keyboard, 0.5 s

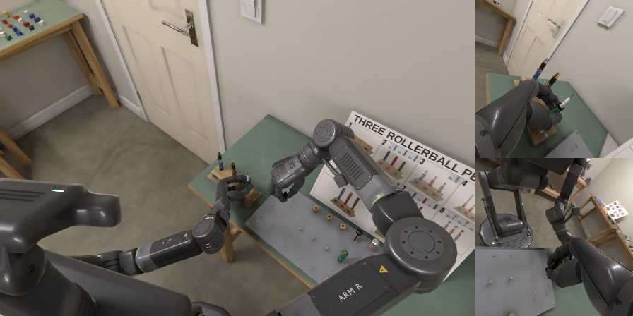R 97 735 430, 0 100 0, -97 0 -23, 5, tips 15 36 124, 24 55 125, 6 56 125, -10 42 56, -22 42 51. L -10 809 520, 80 31 52, 55 0 -84, 10, tips 15 -33 124, 24 -57 125, 6 -58 126, -10 -43 56, -22 -42 51. Base. Camera 868, -4 79 61, 100 5 0

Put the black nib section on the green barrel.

R> a26 r15 w24 q20 x5 L> x10
